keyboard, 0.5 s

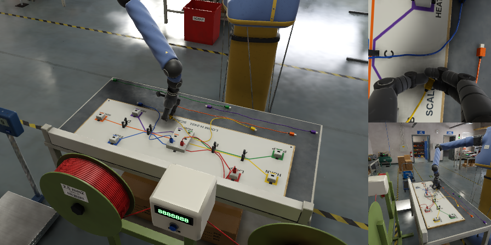R -95 1148 1413, -17 98 13, 36 -6 93, 0, tips 0 -14 159, 15 -2 157, -15 17 161. Base. Camera 1184, 0 64 76, 100 0 0

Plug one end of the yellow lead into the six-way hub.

> d1 f10 s1 e1
